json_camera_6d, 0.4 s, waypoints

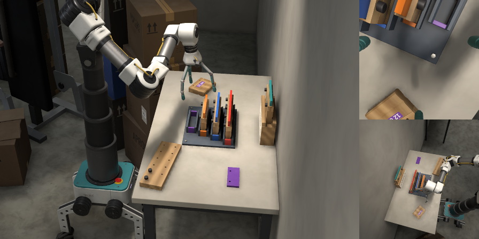R 78 -140 2434, 13 83 54, -96 -3 27, 160, tips 0 -86 200, 75 43 200, -75 43 200. Base. Camera 1381, 0 -82 -57
{"arm": {"position": [0.078, -0.140, 2.434], "rotation": [-0.246, 0.553, -0.796, -0.961, -0.032, 0.274], "gripper": 0.160, "thumb": [0.000, -0.086, 0.200], "index": [0.075, 0.043, 0.200], "middle": [-0.075, 0.043, 0.200]}, "base": [0.000, 0.000, 0.000]}

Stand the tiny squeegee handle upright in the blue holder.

{"arm": {"position": [0.111, -0.206, 2.570], "rotation": [-0.494, 0.493, -0.716, -0.869, -0.279, 0.408], "gripper": 0.160, "thumb": [0.000, -0.086, 0.200], "index": [0.074, 0.043, 0.200], "middle": [-0.074, 0.043, 0.200]}, "base": [0.000, 0.000, 0.000]}
